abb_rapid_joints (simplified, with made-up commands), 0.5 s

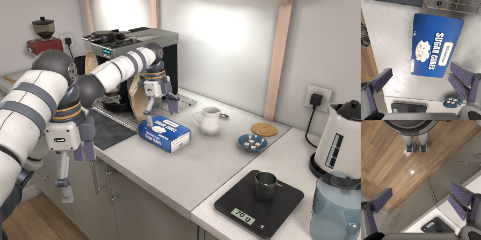R joints 163 -1 93 70 -40 -107 80, 276 55 210, 0 0 -100, 0 100 0, 120. L joints 155 14 -62 50 43 -95 -92, 439 496 105, 12 -12 -99, 61 79 -2, 120. Torso joints 388. Camera 468 -436 609, 3 88 -48, 100 -4 0
T_ROB_R: MoveAbsJ [163.3,-0.6,93.2,69.6,-39.7,-107.3,80.0], v10, fine, tool0;
T_ROB_R: g_MoveTo 119.9;
T_ROB_L: MoveAbsJ [155.3,13.9,-62.2,50.4,43.1,-95.3,-91.6], v10, fine, tool0;
T_ROB_L: g_MoveTo 120.0;
Set_torso [388.2];

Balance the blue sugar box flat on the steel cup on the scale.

T_ROB_R: MoveAbsJ [163.3,-0.7,93.1,69.4,-39.6,-107.5,79.9], v10, fine, tool0;
T_ROB_L: MoveAbsJ [151.4,19.6,-58.1,45.2,43.7,-92.6,-98.1], v100, fine, tool0;
